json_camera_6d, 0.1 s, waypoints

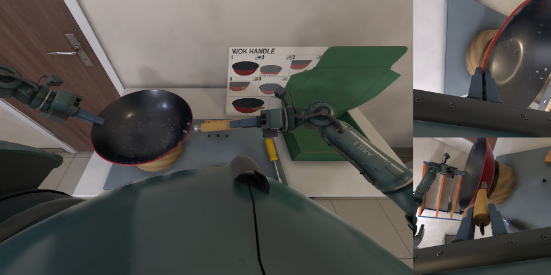R 85 -38 448, -94 7 33, 33 2 94, 25. L -361 -54 501, 53 35 77, 85 -26 -47, 3. Base. Head 12 55. Camera 1365, 0 -57 -82
{"right": {"position": [0.085, -0.038, 0.448], "rotation": [-0.062, -0.997, 0.043, 0.331, 0.020, 0.943], "gripper": 0.025}, "left": {"position": [-0.361, -0.054, 0.501], "rotation": [-0.031, -0.899, 0.436, 0.846, -0.256, -0.467], "gripper": 0.003}, "base": [0.000, 0.000, 0.000], "head": [0.210, 0.961]}

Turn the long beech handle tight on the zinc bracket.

{"right": {"position": [0.085, -0.038, 0.449], "rotation": [-0.058, -0.997, 0.049, 0.332, 0.027, 0.943], "gripper": 0.000}, "left": {"position": [-0.360, -0.055, 0.500], "rotation": [-0.033, -0.899, 0.438, 0.846, -0.258, -0.467], "gripper": 0.000}, "base": [0.000, 0.001, 0.000], "head": [0.211, 0.949]}
